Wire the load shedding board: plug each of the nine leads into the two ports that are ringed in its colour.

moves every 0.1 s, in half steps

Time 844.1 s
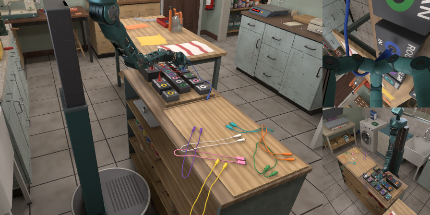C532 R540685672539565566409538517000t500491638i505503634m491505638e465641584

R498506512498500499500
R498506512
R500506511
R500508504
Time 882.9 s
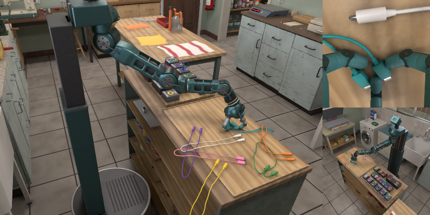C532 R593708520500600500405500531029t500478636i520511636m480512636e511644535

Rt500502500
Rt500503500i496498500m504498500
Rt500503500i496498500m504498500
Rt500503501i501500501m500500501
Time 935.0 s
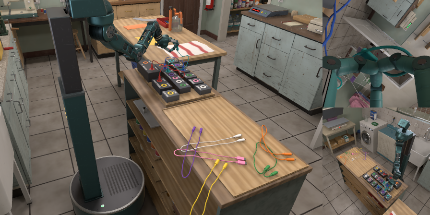C532 R528665707583542536537410522000t500495634i509505637m491505637e458654636

R454568561500504537500
R468564543496500531500
R483554521496498522500
R493532506499498513500
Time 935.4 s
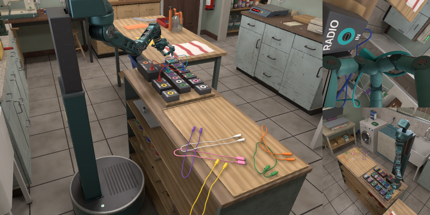C532 R521679715573559533554419523000t500495634i509505637m491505637e459646642

hold
hold
hold
hold
hold
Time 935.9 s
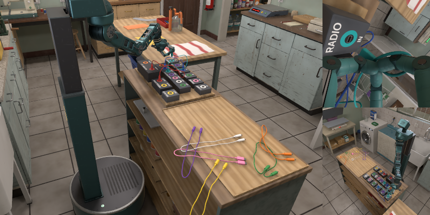C532 R521679715573559534555420523000t500495634i509505637m491505637e459646642

hold
hold
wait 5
R493520506500508506500
R487536510498516510500
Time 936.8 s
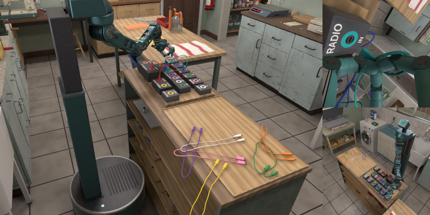C532 R521681715572561532557421522000t500495634i509505637m491505637e459645643

R491528507500512506500
R502514501
R508508497
R510506496500500500500
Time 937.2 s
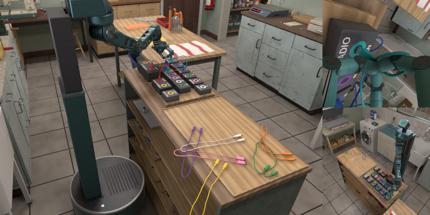C532 R521685716572563528560422519000t500495634i509505637m491505637e460643644

R510506497
R510506497
R509506499
R507504498
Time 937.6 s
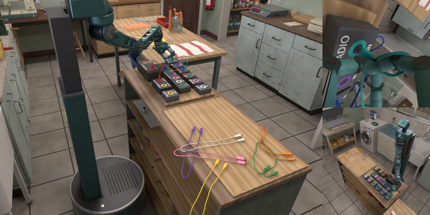C532 R523686715572563528560422519000t500495634i509505637m491505637e461642644

R501506498
R498506499
R497508501
hold
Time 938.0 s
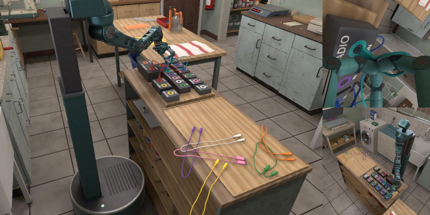C532 R523686715573563529560422518000t500495634i509505637m491505637e461642644

R498508499
hold
hold
hold
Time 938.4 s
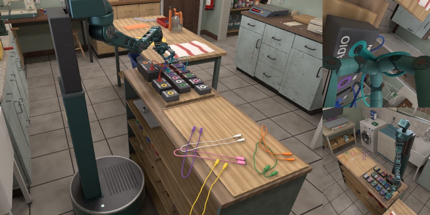C532 R523687715573563529560422518000t500495634i509505637m491505637e461643644

R496514499t500513490i477487477m523487477
R494520500t500514489i476486475m524486475
R494526500i475486474
R496530499t500514488
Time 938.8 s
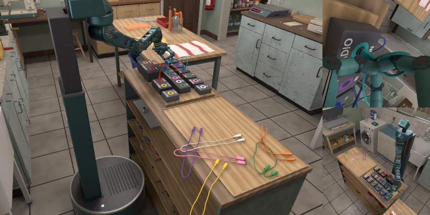C532 R522687715573562529560422518000t500495634i509505637m491505637e460643644

hold
hold
R500510500
R500504500
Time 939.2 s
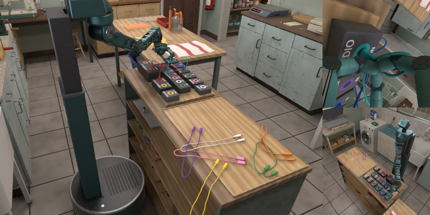C532 R522688715573562529560422518000t500495634i509505637m491505637e460643644

R500502500
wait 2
R500500500t500514489
Rt500507493i482490482m518490482
R500498500t500495499i496498493m504498493
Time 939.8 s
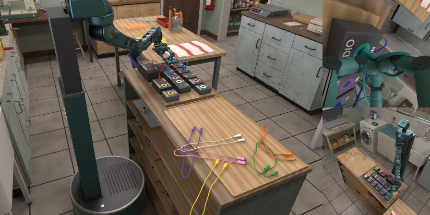C532 R522688715572563528560422519000t500495634i509505637m491505637e460643644

R500496500t500485503i507504498m493504498
R500492500t500485504i510506500m491505500
R500486500t500488503i511506501m489506501
R498484499t500494502i509505502m494503502
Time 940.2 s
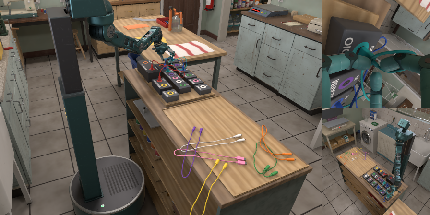C532 R522687715572563528560422519020t500481637i515509635m484509636e460643644

R496480499t500497500i508504501
R488466497t500499500m501500500
R482448497t500501500
R474426496i505503500
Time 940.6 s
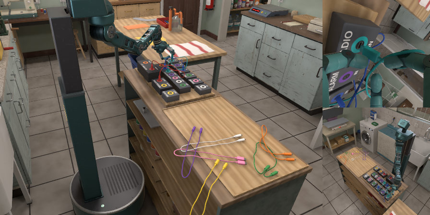C532 R521681714572563528560422519027t500478637i520512637m482510636e459644643

R465430486t500501500i499500500
R478460489i497498500
R495490496i496498499
Ri497498500
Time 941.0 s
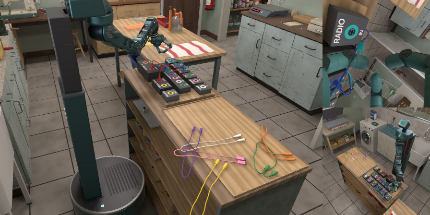C532 R515671712572563529560422519026t500479637i519511637m482510636e458645644

R502502501
hold
hold
R509486504502492494500t500497500i503502500m497502500
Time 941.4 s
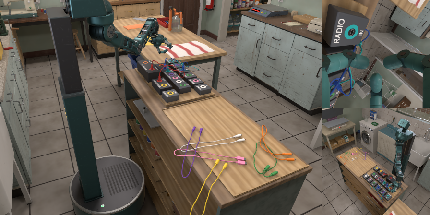C532 R515671712572563528560422519025t500479637i518510637m482510636e458645644

R520476508503482486500t500495500i504502500m496502500
R530478512500466483500
R536482512496452483500
R536486508494446483500
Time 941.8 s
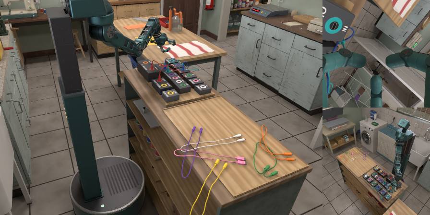C532 R521667715570555546545417532033t500475637i521512637m479512636e460647641

R535488503493444484500
R533492498489444485500
R533492492487442484500
R531494487486442486500
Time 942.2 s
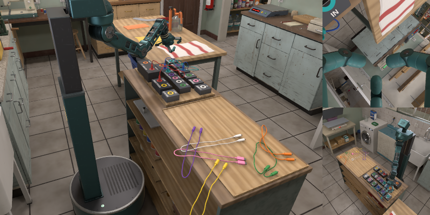C532 R528665715551552568517416552034t500474637i522512637m479512636e467647636

R527496485485444488500
R526498482484444487500
R525498480482444486500
R522502477482446484500
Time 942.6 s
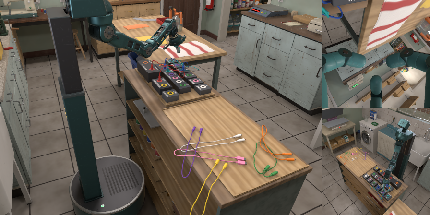C532 R534664712525558578484423562034t500474637i522512637m479512636e476643633

R520504476483446483500
R516506476483444483500
R514508475482446480500
R510512476483446478500
